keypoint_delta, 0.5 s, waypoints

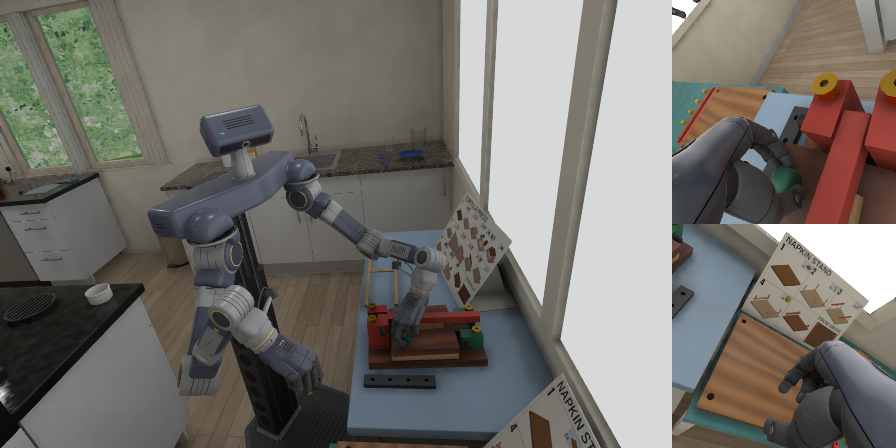R -152 645 569, 0 100 0, 95 0 -32, 18, tips 15 24 125, 16 69 125, 7 44 74, -10 40 66, -22 39 59. L 102 795 846, 1 100 1, 71 -1 70, 23, tips 20 -31 123, 23 -66 125, 5 -71 125, -10 -42 58, -22 -40 52. Base. Camera 887, -6 43 90, 99 13 0

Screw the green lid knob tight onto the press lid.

R499499501505501499496501501t500499500i500500500m500500500r500500500l500500500 L498498502456501504541500492t500499500i499501500m500504499r500500500l500500500 B500500500
